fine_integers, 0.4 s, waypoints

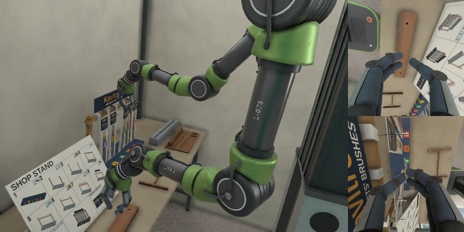R 706 -413 331, 4 -16 -99, -100 -9 -3, 0, tips 0 -7 145, 12 8 146, -12 7 146. L 476 81 163, 10 0 -99, 99 13 10, 13, tips 0 16 145, 12 -14 147, -12 -14 147. Base. Camera 104 728 794, 27 -89 -36, -94 -32 10
70594,-41257,33084,22439,-20618,2139,0,0,-749,14503,1151,756,14641,-1152,679,14622,47552,8065,16275,20196,23031,1047,1279,0,1556,14541,1152,-1434,14707,-1151,-1433,14706,0,0,0

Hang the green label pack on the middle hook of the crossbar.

71288,-41291,33045,22447,-20618,2155,0,0,36,14148,1151,217,14421,-1151,26,14320,47546,8061,16279,20197,23032,1047,1329,0,1572,14542,1152,-1497,14708,-1152,-1496,14708,-1,1,2
